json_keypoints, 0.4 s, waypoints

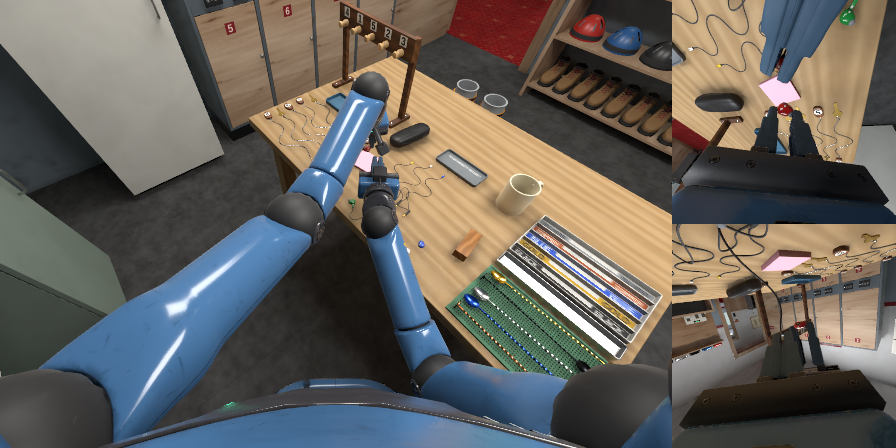R 671 -116 133, 98 -9 -17, 9 100 0, 4. L 744 -90 139, 39 -6 -92, -13 98 -12, 20. Camera 102 0 686, 56 -1 -83, -1 -100 0
{"right": {"points": [553.0, -105.1, 153.8, 669.7, -127.4, 133.3, 671.8, -103.7, 133.4]}, "left": {"points": [697.9, -82.2, 249.0, 741.6, -70.0, 136.1, 746.9, -109.5, 141.0]}}

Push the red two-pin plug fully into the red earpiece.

{"right": {"points": [558.6, -105.3, 156.2, 675.6, -125.2, 135.9, 677.3, -105.3, 136.0]}, "left": {"points": [698.1, -82.8, 248.6, 743.0, -80.6, 136.9, 745.6, -100.3, 139.3]}}
